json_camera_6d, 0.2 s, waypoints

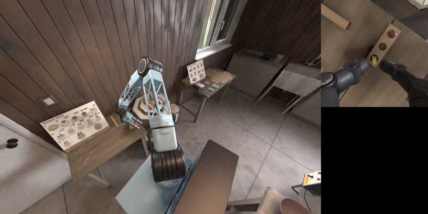R -328 168 1139, 6 56 82, 94 24 -23, 18, tips 0 -22 176, 30 124 157, 0 20 178, -30 124 157. Base. Head -52 46. Camera 1031, 0 -69 -72
{"arm": {"position": [-0.328, 0.168, 1.139], "rotation": [0.327, -0.791, 0.518, 0.944, 0.241, -0.228], "gripper": 0.018, "thumb": [0.000, -0.022, 0.176], "index": [0.030, 0.124, 0.157], "middle": [0.000, 0.020, 0.178], "ring": [-0.030, 0.124, 0.157]}, "base": [0.000, 0.000, 0.000], "head": [-0.913, 0.803]}

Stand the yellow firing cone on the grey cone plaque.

{"arm": {"position": [-0.329, 0.191, 1.158], "rotation": [0.328, -0.790, 0.518, 0.943, 0.241, -0.229], "gripper": 0.018, "thumb": [0.000, -0.022, 0.176], "index": [0.030, 0.125, 0.157], "middle": [0.000, 0.020, 0.178], "ring": [-0.030, 0.124, 0.157]}, "base": [0.000, 0.000, 0.000], "head": [-0.912, 0.803]}
